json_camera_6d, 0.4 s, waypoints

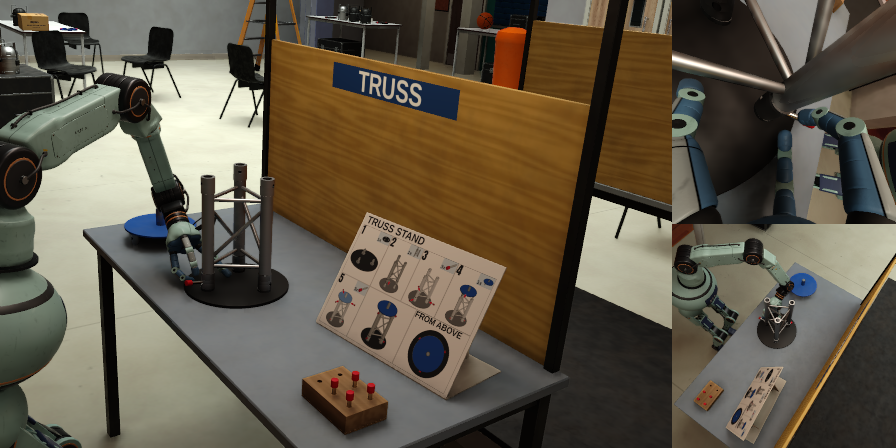R -349 128 1764, 38 81 -45, -73 -4 -68, 76, tips 0 -96 139, 23 13 146, -12 8 147. Base. Camera 1484, 6 -94 -33
{"arm": {"position": [-0.349, 0.128, 1.764], "rotation": [0.563, -0.590, -0.579, -0.734, -0.035, -0.678], "gripper": 0.076, "thumb": [0.000, -0.096, 0.139], "index": [0.023, 0.013, 0.146], "middle": [-0.012, 0.008, 0.147]}, "base": [0.000, 0.000, 0.000]}

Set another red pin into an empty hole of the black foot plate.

{"arm": {"position": [-0.377, 0.078, 1.791], "rotation": [0.563, -0.591, -0.578, -0.734, -0.036, -0.678], "gripper": 0.089, "thumb": [0.000, -0.106, 0.133], "index": [0.031, 0.018, 0.147], "middle": [-0.013, 0.009, 0.147]}, "base": [0.000, 0.000, 0.000]}
